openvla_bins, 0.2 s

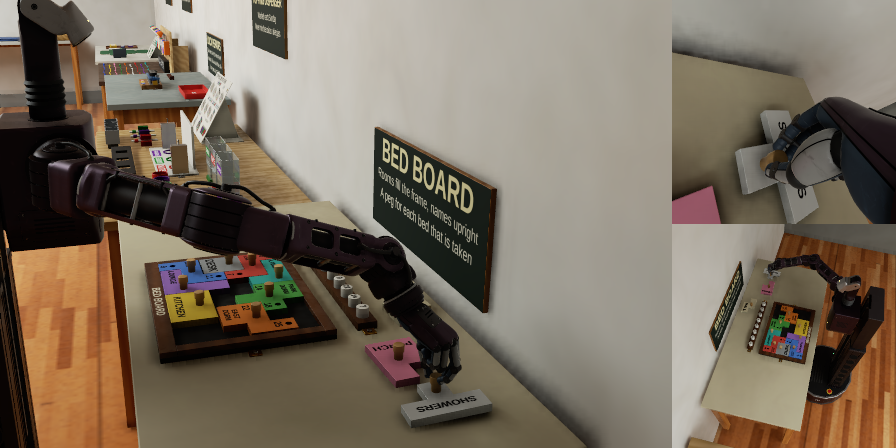R 157 235 1170, 0 94 33, 86 17 -49, 11, tips 13 29 105, 18 53 104, 2 53 104, -8 34 55, -18 33 50. Base. Camera 641, 0 -95 -32

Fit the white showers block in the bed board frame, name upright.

128 109 122 128 128 128 0 128 128 128 128 128 128 128 128 128 128 128 128 128 128 128 128 128 128
